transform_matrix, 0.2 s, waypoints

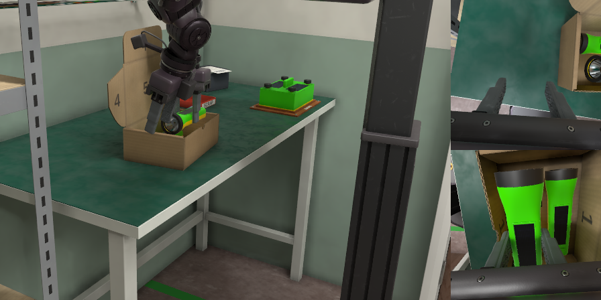R 373 12 96, -1 0 -100, 100 1 -1, 41. L 335 228 145, 34 -8 -94, -1 -100 8, 56. Base. Camera -151 1157 458, 32 -89 -33, -93 -36 4
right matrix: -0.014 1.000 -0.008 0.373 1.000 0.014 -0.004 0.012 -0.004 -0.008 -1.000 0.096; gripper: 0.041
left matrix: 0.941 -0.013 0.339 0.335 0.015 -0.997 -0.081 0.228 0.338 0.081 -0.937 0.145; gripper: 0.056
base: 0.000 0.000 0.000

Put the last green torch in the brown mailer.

right matrix: -0.014 1.000 -0.002 0.376 1.000 0.014 -0.001 0.011 -0.001 -0.002 -1.000 0.053; gripper: 0.036
left matrix: 0.941 -0.013 0.339 0.335 0.015 -0.997 -0.079 0.227 0.339 0.080 -0.937 0.145
